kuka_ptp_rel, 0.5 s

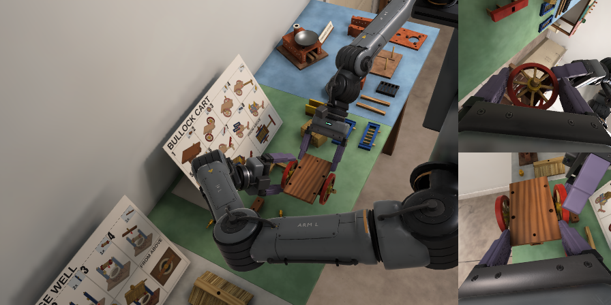R joints 80 52 -110 123 -24 2 -121, 356 -30 189, -1 76 -65, 100 1 1, 84. L joints 72 26 -99 70 -61 56 -62, 423 30 167, -57 -71 -41, 0 -50 87, 89. Torso joints 573. Base. Camera 76 681 1234, 39 -48 -79, -85 -51 -12

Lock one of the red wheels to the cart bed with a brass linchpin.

R: GRIP(73.5)
L: PTP_REL {A1 -0.23, A2 0.28, A3 0.35, A4 0.56, A5 0.10, A6 -0.44, A7 0.30}
L: GRIP(94.0)
